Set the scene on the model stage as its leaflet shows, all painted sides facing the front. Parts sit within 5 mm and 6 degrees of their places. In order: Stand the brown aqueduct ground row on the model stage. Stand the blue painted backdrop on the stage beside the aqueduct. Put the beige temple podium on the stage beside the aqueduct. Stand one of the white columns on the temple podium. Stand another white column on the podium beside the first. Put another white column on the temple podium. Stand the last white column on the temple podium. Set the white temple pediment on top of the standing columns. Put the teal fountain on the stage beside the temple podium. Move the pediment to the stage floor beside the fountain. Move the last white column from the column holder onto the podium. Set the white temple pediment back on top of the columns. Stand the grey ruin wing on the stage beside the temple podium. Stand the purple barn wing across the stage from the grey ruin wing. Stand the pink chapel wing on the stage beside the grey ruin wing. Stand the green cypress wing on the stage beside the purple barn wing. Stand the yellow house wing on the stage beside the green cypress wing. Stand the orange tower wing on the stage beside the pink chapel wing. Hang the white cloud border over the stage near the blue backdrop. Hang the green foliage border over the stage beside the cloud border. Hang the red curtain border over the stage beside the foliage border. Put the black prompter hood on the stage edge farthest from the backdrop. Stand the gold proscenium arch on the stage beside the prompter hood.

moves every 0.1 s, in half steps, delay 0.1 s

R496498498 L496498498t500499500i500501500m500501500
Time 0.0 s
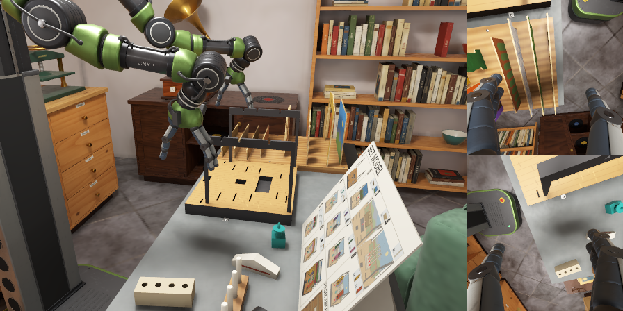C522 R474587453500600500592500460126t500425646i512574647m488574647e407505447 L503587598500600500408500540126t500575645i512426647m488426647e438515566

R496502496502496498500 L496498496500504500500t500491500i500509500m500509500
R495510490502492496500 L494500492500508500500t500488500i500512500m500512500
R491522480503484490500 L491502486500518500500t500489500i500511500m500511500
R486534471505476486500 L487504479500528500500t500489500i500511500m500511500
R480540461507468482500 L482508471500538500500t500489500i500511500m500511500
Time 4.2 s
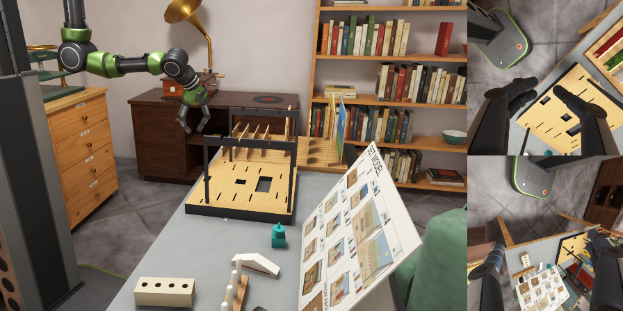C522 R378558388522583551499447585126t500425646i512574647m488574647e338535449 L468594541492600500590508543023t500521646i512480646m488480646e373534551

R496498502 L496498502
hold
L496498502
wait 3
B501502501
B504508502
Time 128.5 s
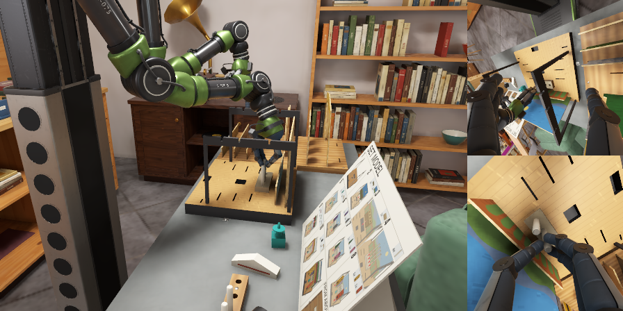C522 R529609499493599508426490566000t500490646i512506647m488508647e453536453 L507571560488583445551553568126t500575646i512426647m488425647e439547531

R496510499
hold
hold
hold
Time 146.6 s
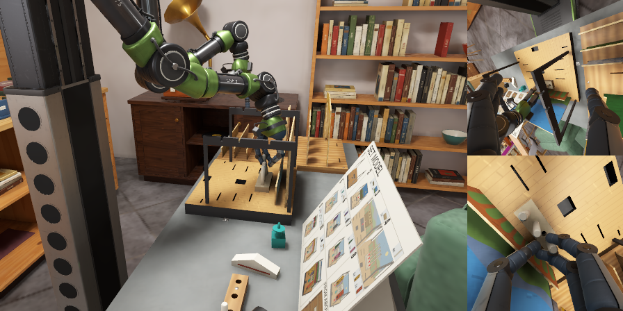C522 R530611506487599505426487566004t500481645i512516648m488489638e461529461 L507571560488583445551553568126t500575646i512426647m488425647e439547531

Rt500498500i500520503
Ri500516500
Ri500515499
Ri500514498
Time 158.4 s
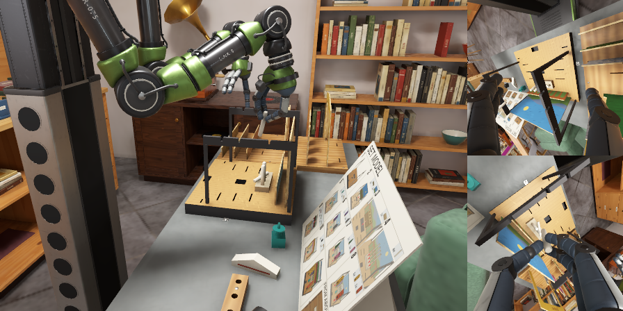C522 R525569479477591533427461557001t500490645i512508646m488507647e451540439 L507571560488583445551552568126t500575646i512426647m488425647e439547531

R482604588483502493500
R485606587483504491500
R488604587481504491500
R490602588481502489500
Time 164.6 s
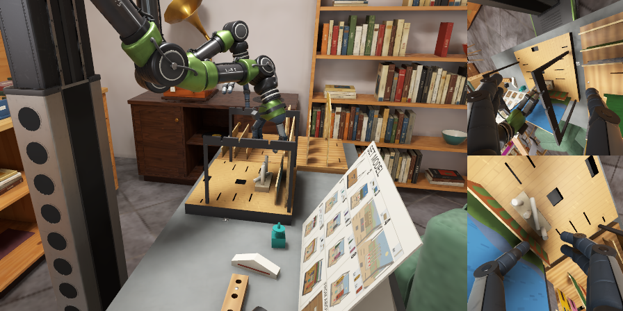C522 R531595510489599507432487572048t500467646i512532647m488532647e461528462 L507571560488583445551553568126t500575646i512426647m488425647e439547531

R507404418486532526500
R524414400489524521500
R536426388494516515500
R545440381
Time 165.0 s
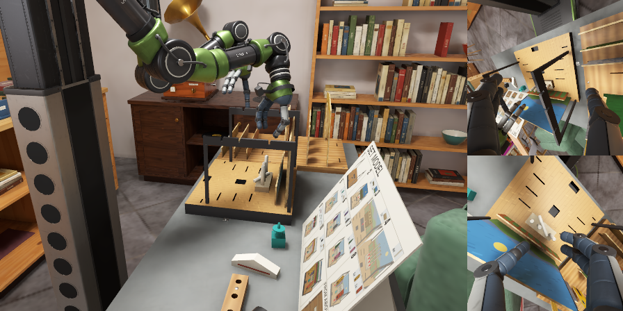C522 R533579497476597503447484584048t500467646i512532647m488532647e467526458 L507571560488583445551553568126t500575646i512426647m488425647e439547531

R546450376499506504500
R538462370500506498500
R529470365501508496500
R511484362499512494500
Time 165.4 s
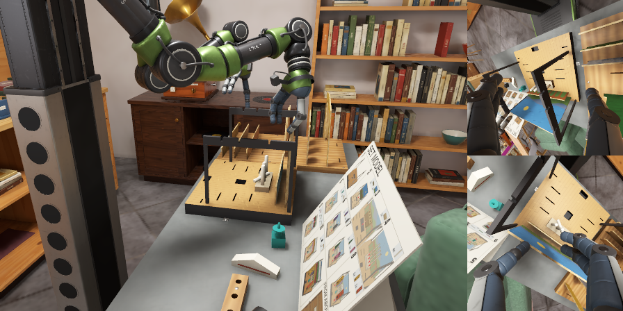C522 R540571476475597505451483586048t500467646i512532647m488532647e469529449 L507571559488583445551553568126t500575646i512426647m488425647e439547531

R497494360499516492500
R481514363497524491500
R470530368495532491500
R464550383491540493500
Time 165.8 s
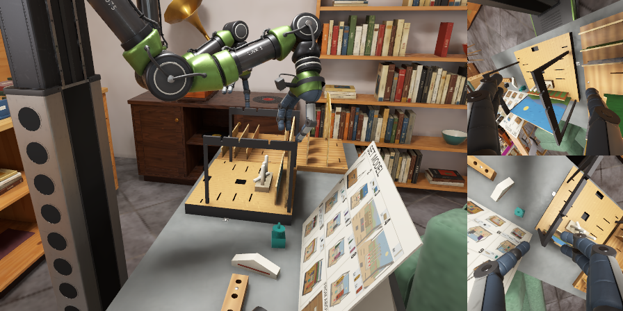C522 R540570452480598507460485591048t500467646i512532647m488532647e463535438 L507571559488583445551553568126t500575646i512426647m488425647e439547531

R461564397489544494500
R461574415488546496500
R459578427488546496500
R457582437488546496500
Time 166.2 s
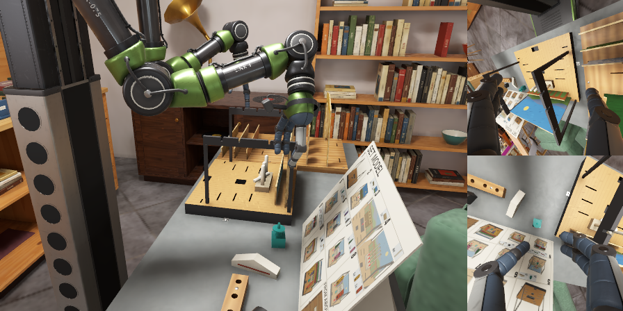C522 R534581435485599506485492599048t500467646i512532647m488532647e455539432 L507571559488583445551553568126t500575646i512426647m488425647e439547531

R455586440490546496500
R455592440491546495500
R453598440491546493500
R451604440492544489500
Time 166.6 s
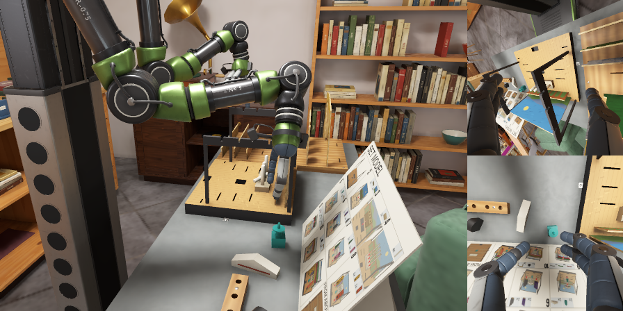C522 R527597424489599504512497599048t500467646i512532647m488532647e449542428 L507571559488583445551553568126t500575646i512426647m488425647e439547531

R453606440492540487500
R456600445494534487500
R465586452494528489500
R473564463495522491500
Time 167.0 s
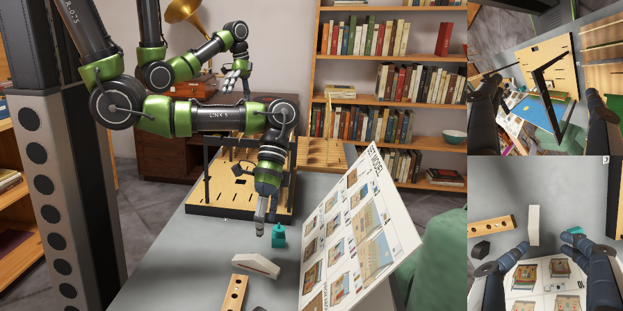C522 R520615414496600502535500594048t500467646i512532647m488532647e442544426 L507571559488583445551552568126t500575646i512426647m488425647e439547531

R482544475497514493500
R488524486499508496500
hold
hold
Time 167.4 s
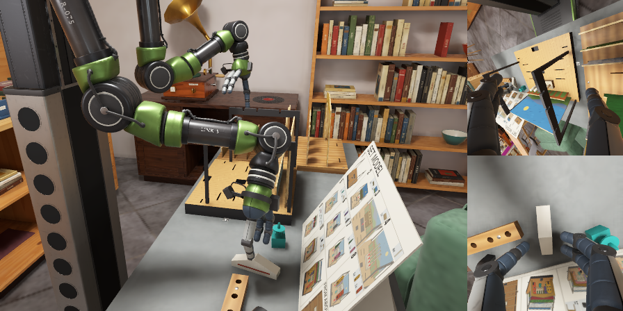C522 R517622410500600500543500590048t500467646i512532647m488532647e441544425 L507571559488583445551552568126t500575646i512426647m488425647e439547531

hold
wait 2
R500510502
R499522504
R499538504
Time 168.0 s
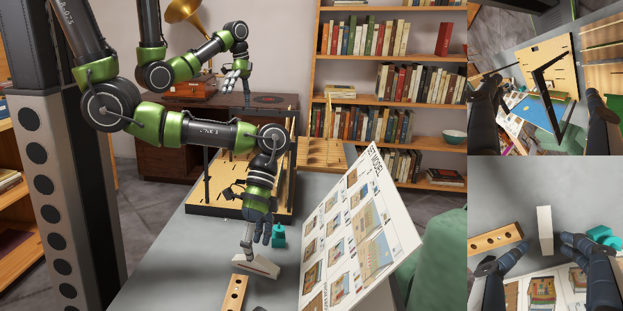C522 R517623410500600500543500590048t500467646i512532647m488532647e442544425 L507571559488583445551552568126t500575646i512426647m488425647e439547531

R500544502
R498542500
R498532500
R498518500
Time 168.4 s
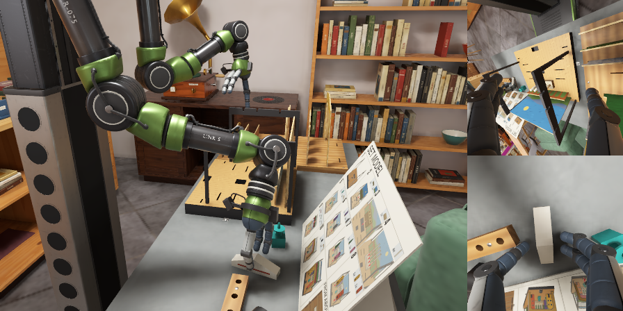C522 R517631411500600500543500590048t500467646i512532647m488532647e444543425 L507571559488583445551552568126t500575646i512426647m488425647e439547531

R498508500500500498500
hold
hold
hold
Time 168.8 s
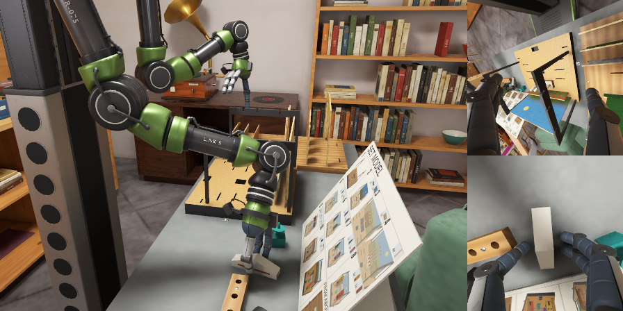C522 R517632411500600500543500590048t500467646i512532647m488532647e445543425 L507571559488583445551552568126t500575646i512426647m488425647e439547531

Rt500504500i500495500m500496500
Rt500512500i500488500m500488500
R498498500t500512500i500488500m500488500
Rt500512500i500487500m500488500
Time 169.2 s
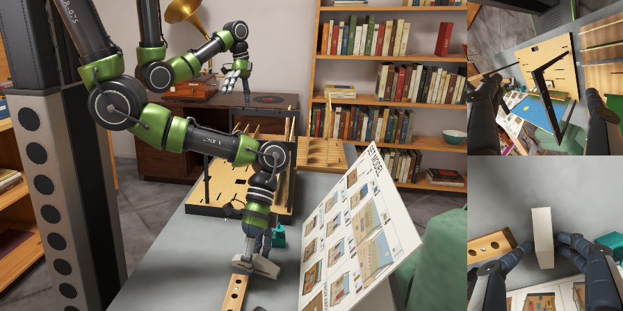C522 R517632411500600500543500590030t500476646i512523647m488523647e444543425 L507571559488583445551553568126t500575646i512426647m488425647e439547531

Rt500502499i500498499m500498499
Rt500506497i500495498m500495498
Rt500512496i500492497m500492497
Rt500515494i500489496m500489496
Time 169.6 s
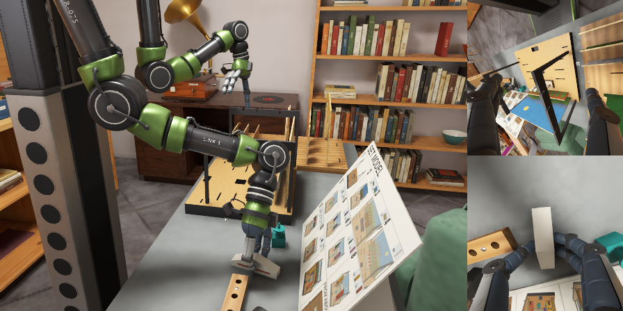C522 R517632411500600500543500590022t500480644i512519646m488519646e444543425 L507571559488583445551552568126t500575646i512426647m488425647e439547531

R498496500t500513495i500489496
R498484500i500488496m500489496
R498464500500498500500t500512496
R499436506500490498500
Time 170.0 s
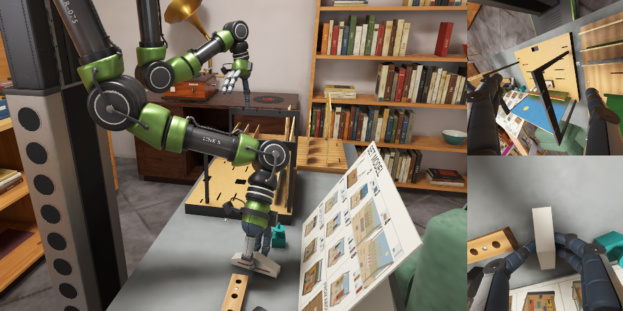C522 R517630411500600500543500590021t500481644i512519646m488519646e443544425 L507571559488583445551553568126t500575646i512426647m488425647e439547531

R498412514498482498500
R494398527499470496500
R494392540497462493500
R493396547497456493500
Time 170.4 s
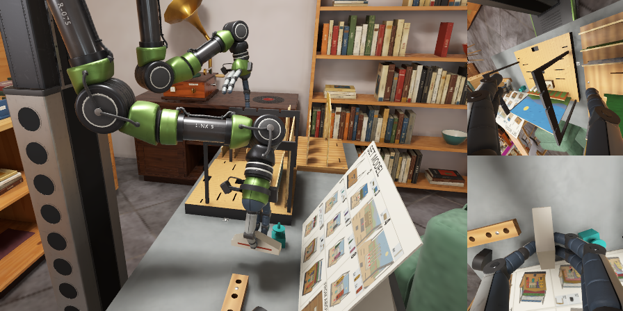C522 R517614415503600499529500596021t500481644i512519646m488519646e435546426 L507571559488583445551553568126t500575646i512426647m488425647e439547531

R494402554497454493500
R493408556497452493500
R495410558497452491500
R495412558497452491500
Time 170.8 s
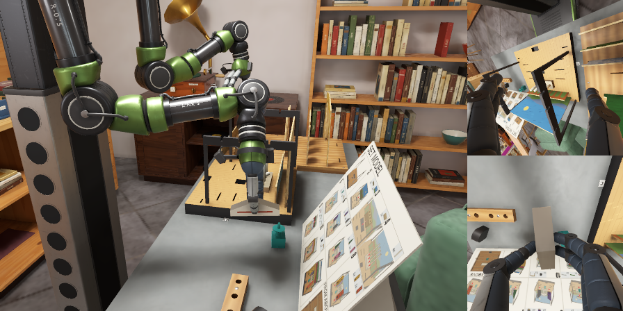C522 R516598424507600499501501600021t500481644i512519646m488519646e427547426 L507571559488583445551553568126t500575646i512426647m488425647e439547531

R495414560495452493500
R494418562495452493500
R496420564495454493500
R497424568497454493500
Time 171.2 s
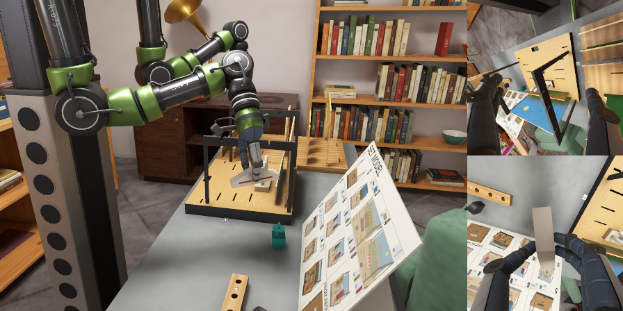C522 R516583435512599498473505596021t500481644i512519646m488519646e424547426 L507571559488583445551553568126t500575646i512426647m488425647e439547531

R499426571497454493500
R500432577497452493500
R502438581495452493500
R504446590495452495500
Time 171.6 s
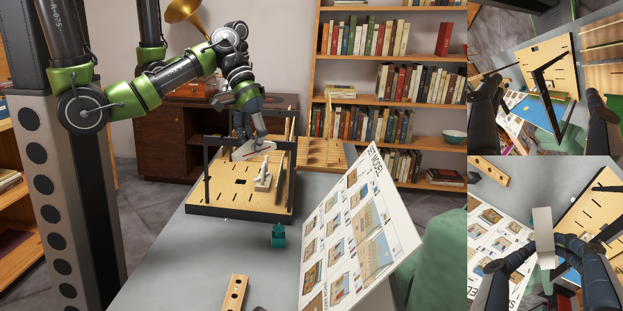C522 R516571448516599500448509585021t500481644i512519646m488519646e425547428 L507571559488583445551553568126t500575646i512426647m488425647e439547531

R506454594494454497500
R509466601496454499500
R512478605496454499500
R516494608498452500500
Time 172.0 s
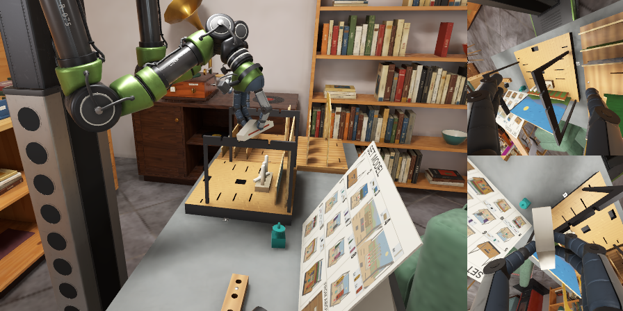C522 R518565465517598501427512567021t500481644i512519646m488519646e430546432 L507571559488583445551552568126t500575646i512426647m488425647e439547531

R518510606498452502500
R522534605499452504500
R524554603499454506500
R527574599497458508500
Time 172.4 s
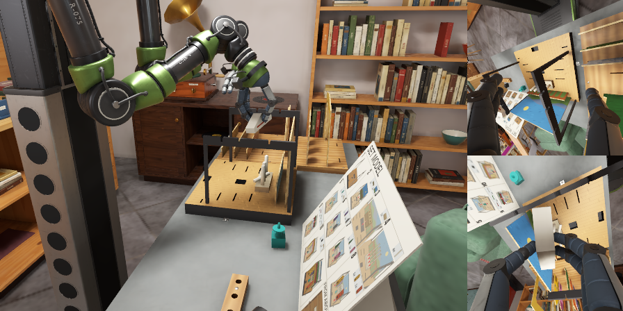C522 R522569484515599503411512543021t500481644i512519646m488519646e435545438 L507571560488583445551552568126t500575646i512426647m488425647e439547531

R530586596496464510500
R529598585494470511500
R525606573494476511500
R516604551495484509500
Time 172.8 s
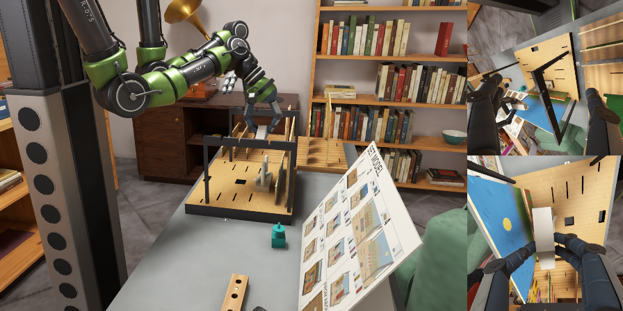C522 R527585499507600501403507525021t500481644i512519646m488519646e442542446 L507571560488583445551552568126t500575646i512426647m488425647e439547531

R510594530495490505500
R502572510
R498550502
R496528497
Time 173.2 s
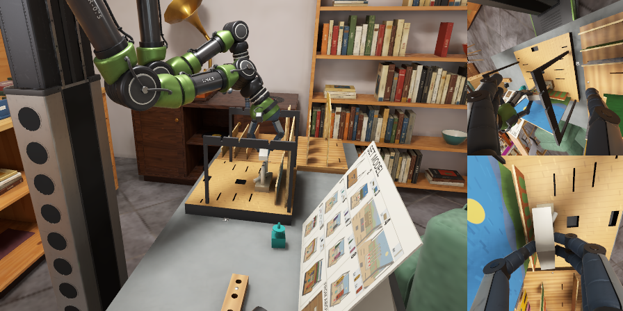C522 R529599503505600499402505520021t500481644i512519646m488519646e445540449 L507571560488583445551553568126t500575646i512426647m488425647e439547531

hold
hold
hold
hold
R500500498501500504500
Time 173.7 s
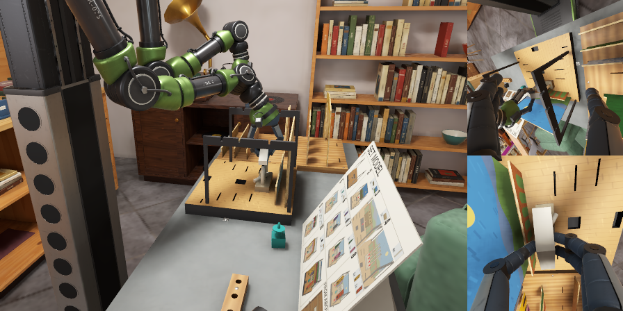C522 R528601503505600499402505520021t500481644i512519646m488519646e445540449 L507571560488583445551553568126t500575646i512426647m488425647e439547531

R500502498503500507500
R502504498502502510500
R502504500503502509500
R500504500
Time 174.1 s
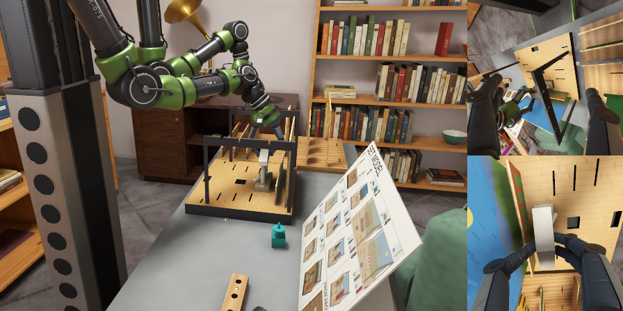C522 R529602503501600501402500521021t500481644i512519646m488519646e447539450 L507571559488583445551553568126t500575646i512426647m488425647e439547531

R498506500502500502500
R498506498
R498506498
R498504498
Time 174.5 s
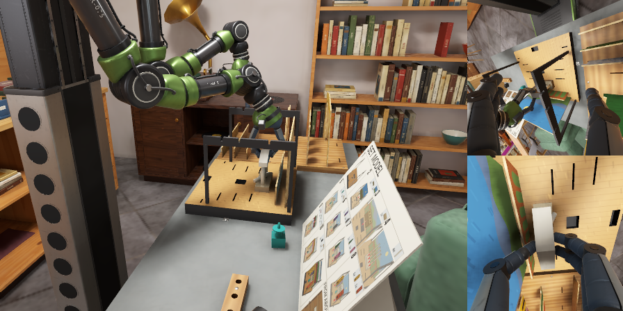C522 R529603503499600501402498521021t500481644i512519646m488519646e447539450 L507571560488583445551553568126t500575646i512426647m488425647e439547531

R496506497
R498508500
R498510500
R498506500
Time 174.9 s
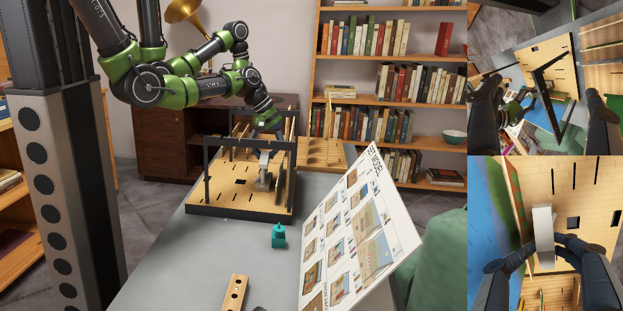C522 R529604503499600501402498521021t500481644i512519646m488519646e448539450 L507571559488583445551553568126t500575646i512426647m488425647e439547531

hold
R496498497
hold
hold
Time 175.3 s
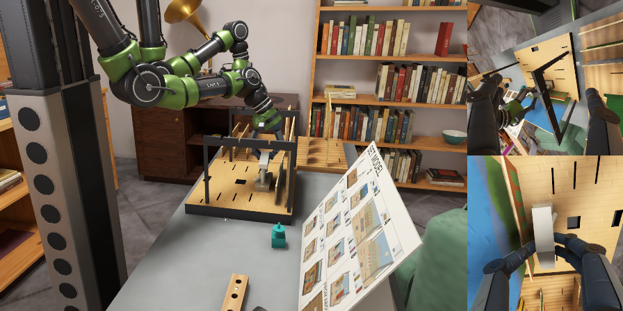C522 R529604504499600501402498521021t500481644i512519646m488519646e448539450 L507571559488583445551553568126t500575646i512426647m488425647e439547531

hold
hold
hold
Rt500507498i500493498m500494498
Rt500501500i500499500m500499500
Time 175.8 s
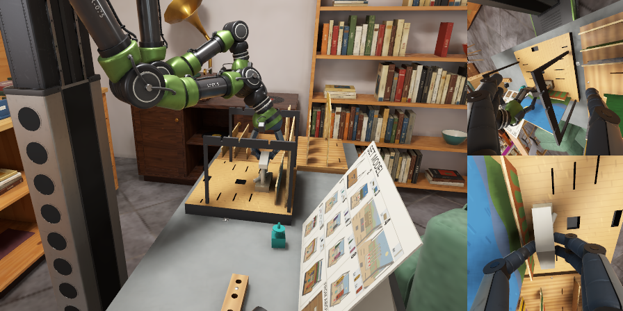C522 R529604503499600501402498521021t500481645i512519646m488519646e447539450 L507571560488583445551553568126t500575646i512426647m488425647e439547531

Rt500499500i500501500m500501500
R498500498t500498500i500503500m500503500
Rt500497500i500504500m500504500
Rt500492500i500508500m500507500
Rt500486500i500514500m500513500
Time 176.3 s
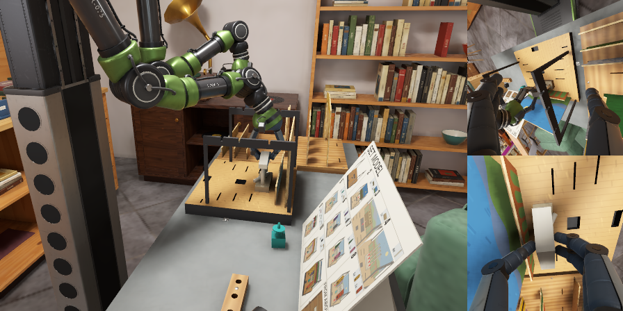C522 R529604503499600501402498521030t500476645i512524646m488524646e448539450 L507571560488583445551553568126t500575646i512426647m488425647e439547531

Rt500487500
Ri500508500m500508500
hold
hold
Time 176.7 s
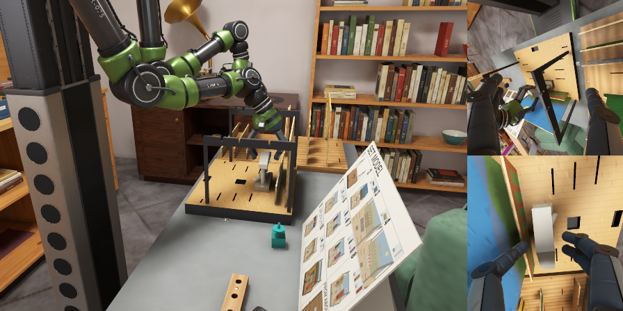C522 R529604503499600501402498521054t500464645i512535646m488535646e447539450 L507571560488583445551553568126t500575646i512426647m488425647e439547531

hold
R498490498
R498476498
R498454498
R496430497
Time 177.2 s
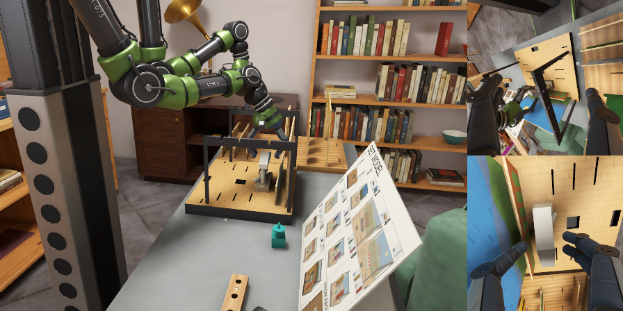C522 R529601503499600501402499521054t500464645i512535646m488535646e447539450 L507571560488583445551553568126t500575646i512426647m488425647e439547531

R495410483502498500500
R491402456502494500500
R489404425502490500500
R489412403502488498500
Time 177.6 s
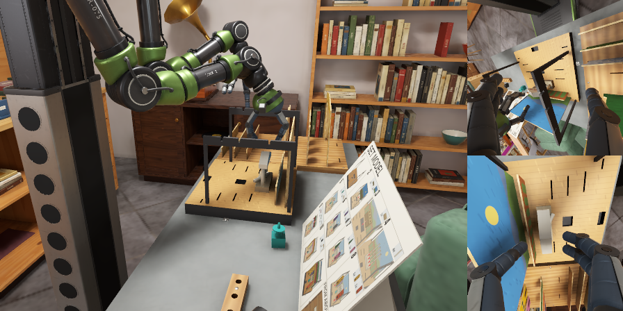C522 R528586498499600503402499518054t500464645i512535646m488535646e445541446 L507571560488583445551553568126t500575646i512426647m488425647e439547531

R491424387502488500500
R493434377502488500500
R498444372500488500500
R498456368500488500500
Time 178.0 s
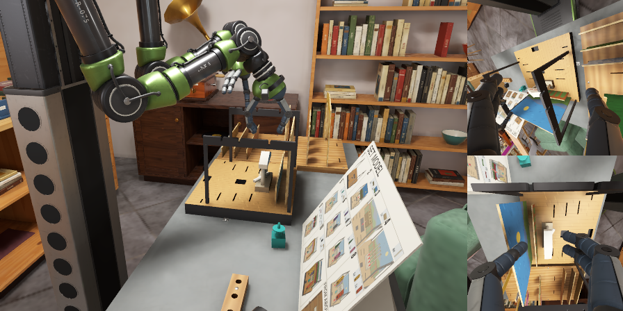C522 R527573478499600504401499511054t500464645i512535646m488535646e439544436 L507571559488583445551553568126t500575646i512426647m488425647e439547531

R500478366500488500500
R502508369500490502500
R507544380498490502500
R508576396
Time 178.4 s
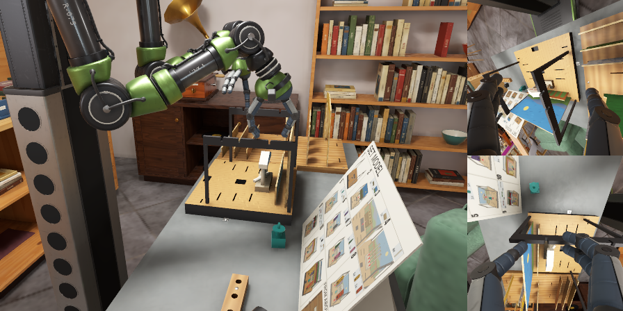C522 R528573455498600504400498504054t500464645i512535646m488535646e434546429 L507571559488583445551553568126t500575646i512426647m488425647e439547531

R511600415
R511616431498500498500
R511622443496504497500
R508626451496508497500
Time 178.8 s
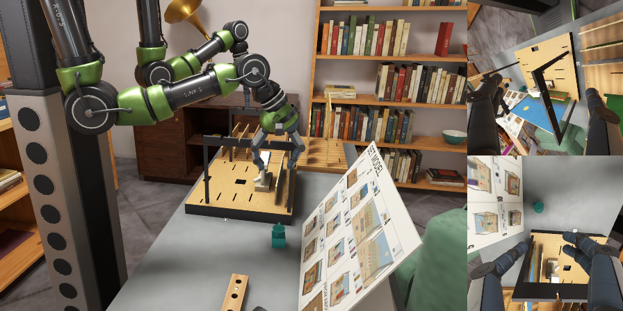C522 R530592442498600503400498503054t500464645i512535646m488535646e429546427 L507571559488583445551552568126t500575646i512426647m488425647e439547531

R509620457496510497500
R508606463496510497500
R507586471496510497500
R503562480
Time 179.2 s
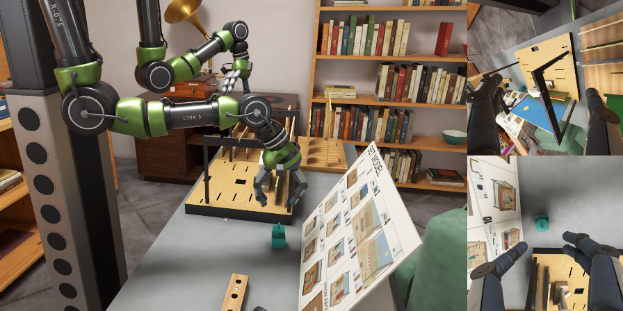C522 R532611435498600501400498509054t500464645i512535646m488535646e430546426 L507571559488583445551552568126t500575646i512426647m488425647e439547531

R502538488498504498500
R499518494
hold
hold
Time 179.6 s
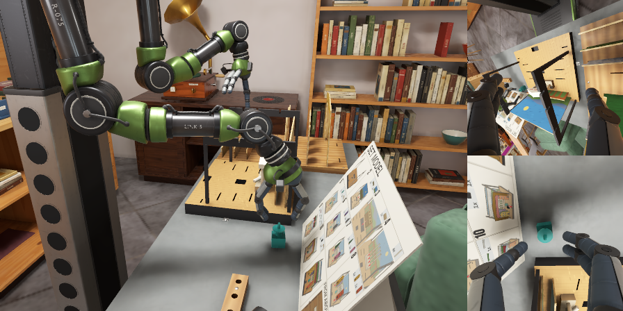C522 R533616434499600500401499511054t500464645i512535646m488535646e431546426 L507571559488583445551552568126t500575646i512426647m488425647e439547531

hold
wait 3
R500500500
hold
hold
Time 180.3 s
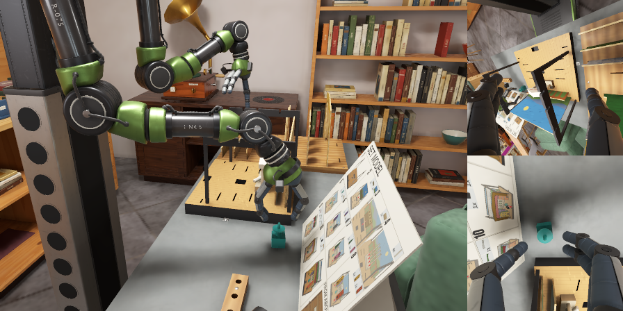C522 R533616434499600500401499511054t500464645i512535646m488535646e431546426 L507571559488583445551553568126t500575646i512426647m488425647e439547531

R498498500
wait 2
R498510502500498500500
R498522502500496500500
R498538502500494498500
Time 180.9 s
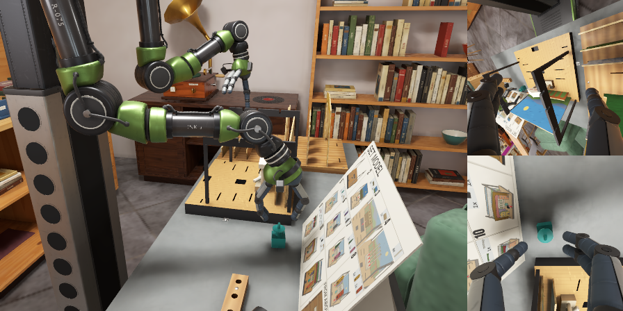C522 R533617434499600500401499510054t500464645i512535646m488535646e431546426 L507571559488583445551552568126t500575646i512426647m488425647e439547531

R496546499500494498500
R496552499
R498550500
R498540500
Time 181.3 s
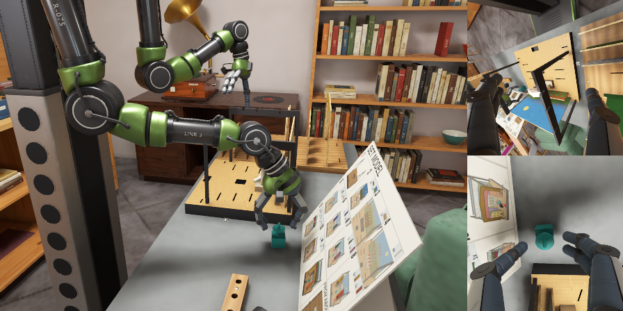C522 R532625434500600500400500507054t500464645i512535646m488535646e433546426 L507571559488583445551552568126t500575646i512426647m488425647e439547531

R500530500
R498516500
hold
hold
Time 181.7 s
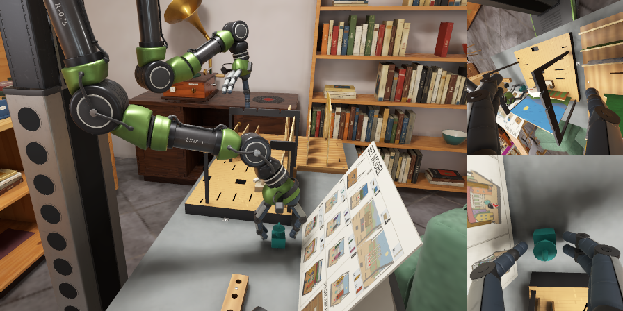C522 R533630434500600500400500507054t500464645i512535646m488535646e434546426 L507571559488583445551552568126t500575646i512426647m488425647e439547531

hold
Rt500508500i500492500m500492500
Rt500511500i500488500m500489500
Rt500511500i500488500m500489500
Rt500511500i500488500m500489500
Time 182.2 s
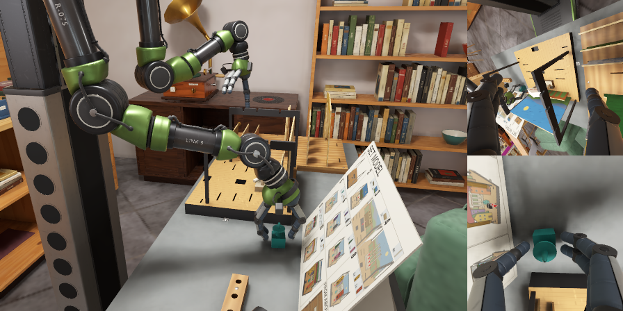C522 R533630434500600500400500507039t500471645i512528646m488528646e434546426 L507571559488583445551553568126t500575646i512426647m488425647e439547531

Rt500502500i500499500m500499500
Rt500505499i500497499m500497499
Rt500508497i500494498m500494498
Rt500509497i500492498m500493498
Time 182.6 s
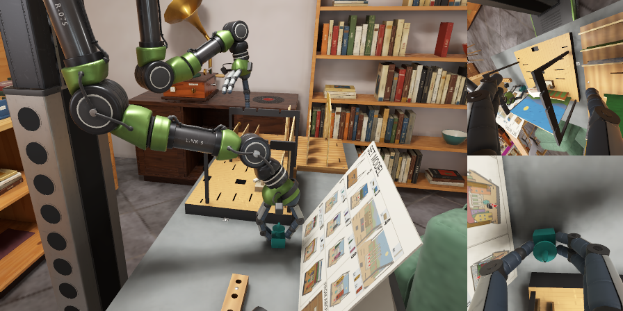C522 R533630434500600500400500507030t500476645i512524646m488524646e434546426 L507571559488583445551553568126t500575646i512426647m488425647e439547531

R498490500t500510497i500491498m500491498
R498476500
R498450502
R495422503500498500500m500492498
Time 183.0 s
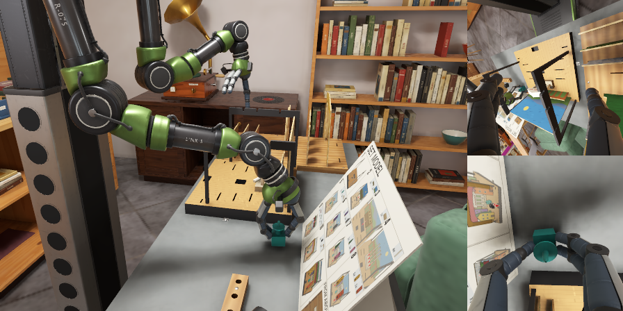C522 R532627434500600500400500507029t500477645i512523647m488523646e433546426 L507571559488583445551553568126t500575646i512426647m488425647e439547531

R491396509
R483378518502496500500
R476370525502496500500
R473368530502494498500
